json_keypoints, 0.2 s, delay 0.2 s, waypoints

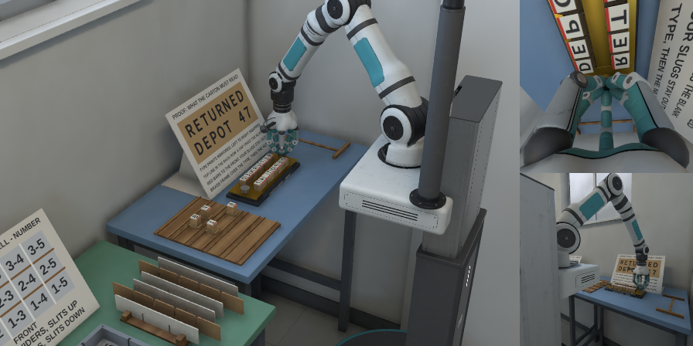R 530 -192 61, 0 -1 -100, 43 -90 0, 11, tips 0 -14 146, 12 -4 145, 8 11 145, -8 11 145, -12 -4 145. Base. Camera -392 1678 1220, 41 -76 -51, -88 -47 -1
{"arm": {"points": [529.7, -191.0, 181.4, 522.9, -177.5, 61.4, 536.4, -205.9, 61.5], "thumb": [0.0, -14.5, 145.5], "index": [11.9, -4.1, 144.7], "middle": [8.0, 10.7, 144.9], "ring": [-7.8, 10.8, 144.9], "little": [-11.6, -4.0, 144.8]}, "base": [0.0, 0.0, 0.000]}

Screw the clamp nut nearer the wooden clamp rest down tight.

{"arm": {"points": [530.5, -191.5, 181.4, 512.2, -186.7, 61.4, 548.0, -196.7, 61.3], "thumb": [0.0, -16.4, 146.7], "index": [15.8, -5.3, 146.1], "middle": [10.1, 13.6, 146.5], "ring": [-10.3, 13.4, 146.2], "little": [-15.4, -5.2, 146.9]}, "base": [-0.1, -0.3, 0.000]}
